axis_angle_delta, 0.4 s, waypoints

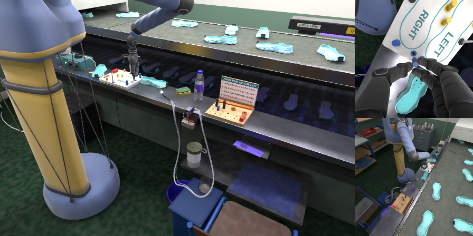R 515 -271 837, 10 8 -99, 96 26 11, 2, tips 0 -13 176, 15 17 178, -15 6 176. Base. Camera -1011 -1080 1562, 80 24 -55, 30 -96 1

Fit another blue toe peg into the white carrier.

position: -0.2 1.2 -0.4; rotation: -0.95 0.32 -0.01 2.5; gripper: 0.0; thumb: 0.0 0.6 -0.2; index: 0.0 -0.9 -0.3; middle: 0.0 0.0 0.0
base: 0.0 0.0 0.0
